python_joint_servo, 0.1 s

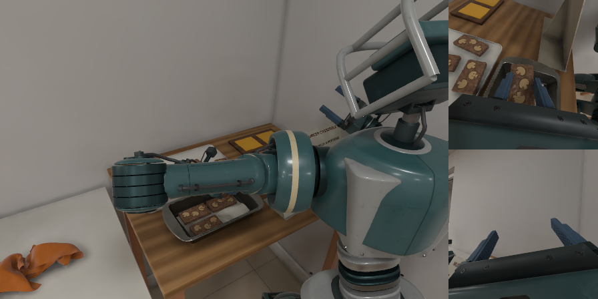R joints 13 -2 -15 130 -110 41 -56, 417 4 321, 45 77 46, 75 -60 28, 110. L joints 62 127 -97 136 -30 33 -95, 252 334 82, 50 -62 -61, -78 -62 -1, 42. Torso joints 381. Base. Camera -475 356 678, 85 0 -53, 1 -100 2
right.servo_j([0.222, -0.032, -0.266, 2.277, -1.923, 0.711, -0.984])
right.gripper.move(0.110)
left.servo_j([1.081, 2.213, -1.700, 2.366, -0.515, 0.576, -1.664])
left.gripper.move(0.042)
torso.move(0.381)
base.move(0.000, 0.000, 0.000)

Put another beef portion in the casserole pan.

right.servo_j([0.221, -0.033, -0.266, 2.277, -1.924, 0.711, -0.984])
left.servo_j([1.091, 2.255, -1.725, 2.358, -0.530, 0.731, -1.764])
left.gripper.move(0.038)
